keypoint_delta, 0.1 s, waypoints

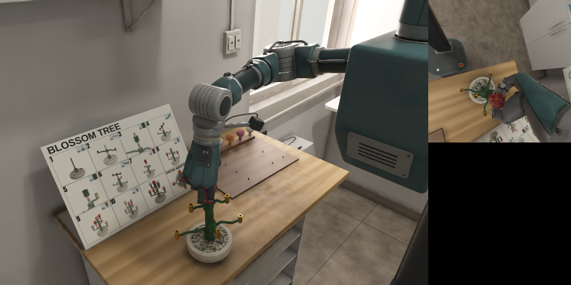R -9 488 627, -1 88 48, -16 47 -87, 36, tips 15 21 124, 24 71 126, 6 72 125, -10 42 59, -22 40 54. Camera 703, 0 50 87, 100 -1 0

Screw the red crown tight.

R461500514593508446554493498t500507499i500499499m500498499r500498501l501500500
